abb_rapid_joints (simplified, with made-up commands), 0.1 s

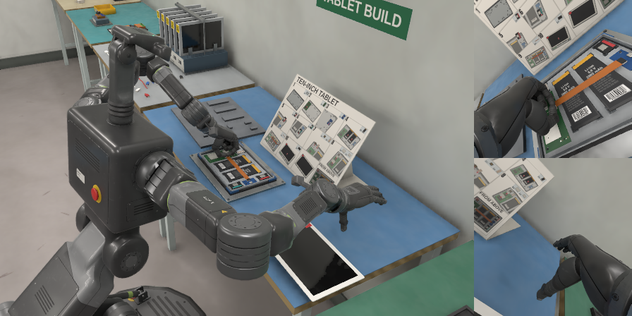R joints 52 108 -53 121 -138 25 -121, 474 -480 106, 41 -8 -91, 91 -4 42, 96, tips 15 -12 123, 21 106 124, 4 106 125, -13 107 122, -28 104 102. L joints 116 33 -115 126 52 -65 92, 457 64 16, 0 0 -100, -97 23 -1, 0, tips 17 -39 105, 20 -50 106, 7 -43 72, -10 -41 64, -21 -39 58. Torso joints 175. Base. Camera -371 -975 878, 54 64 -55, 77 -64 1
T_ROB_R: MoveAbsJ [51.8,108.0,-52.9,121.2,-137.5,24.9,-121.2], v10, fine, tool0;
T_ROB_R: g_MoveTo 96.0;
T_ROB_R: Set_thumb [15.0,-12.1,123.1];
T_ROB_R: Set_index [21.1,105.7,124.2];
T_ROB_R: Set_middle [3.9,106.3,125.3];
T_ROB_R: Set_ring [-12.5,106.7,121.6];
T_ROB_R: Set_little [-28.1,104.4,102.2];
T_ROB_L: MoveAbsJ [116.2,33.3,-114.9,126.0,51.6,-65.2,92.3], v10, fine, tool0;
T_ROB_L: g_MoveTo 0.0;
T_ROB_L: Set_thumb [17.3,-38.6,105.2];
T_ROB_L: Set_index [19.7,-50.1,105.9];
T_ROB_L: Set_middle [6.6,-43.4,72.2];
T_ROB_L: Set_ring [-10.0,-40.5,64.3];
T_ROB_L: Set_little [-21.5,-39.4,57.8];
Set_torso [174.9];
Set_base [0.0,0.0,0.0];

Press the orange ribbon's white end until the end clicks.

T_ROB_R: MoveAbsJ [51.7,107.9,-52.7,121.1,-137.4,24.9,-121.3], v10, fine, tool0;
T_ROB_R: Set_thumb [14.9,-12.0,123.1];
T_ROB_L: MoveAbsJ [114.6,32.9,-115.6,125.5,49.8,-65.1,93.0], v80, fine, tool0;
T_ROB_L: g_MoveTo 0.1;
T_ROB_L: Set_thumb [18.3,-43.5,103.3];
T_ROB_L: Set_index [20.3,-46.4,104.3];
T_ROB_L: Set_middle [6.6,-43.3,69.3];
T_ROB_L: Set_ring [-10.0,-40.5,61.4];
T_ROB_L: Set_little [-20.5,-39.9,55.4];
